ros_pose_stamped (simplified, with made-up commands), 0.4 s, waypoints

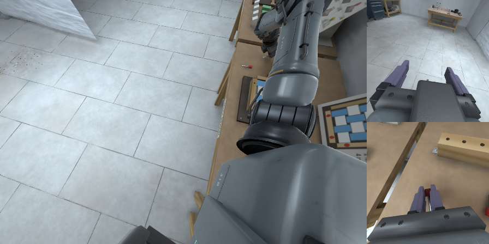R 8 -934 41, -48 -42 -77, -66 75 -1, 16. L 566 425 322, 88 31 -35, 32 -95 -2, 94. Base. Head -62 69. Camera 186 -49 619, 17 -32 -93, -88 -47 0
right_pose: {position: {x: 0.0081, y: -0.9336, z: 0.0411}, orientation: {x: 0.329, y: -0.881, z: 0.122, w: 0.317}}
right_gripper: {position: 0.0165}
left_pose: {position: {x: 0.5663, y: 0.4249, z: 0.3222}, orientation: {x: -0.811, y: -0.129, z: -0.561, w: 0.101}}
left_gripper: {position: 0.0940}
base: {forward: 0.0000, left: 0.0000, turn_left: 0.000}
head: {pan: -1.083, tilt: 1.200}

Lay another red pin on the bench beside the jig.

right_pose: {position: {x: 0.0643, y: -0.8098, z: 0.0510}, orientation: {x: 0.172, y: -0.924, z: 0.061, w: 0.335}}
right_gripper: {position: 0.0000}
left_pose: {position: {x: 0.5662, y: 0.4250, z: 0.3222}, orientation: {x: -0.811, y: -0.129, z: -0.561, w: 0.101}}
base: {forward: 0.0002, left: 0.0001, turn_left: 0.000}
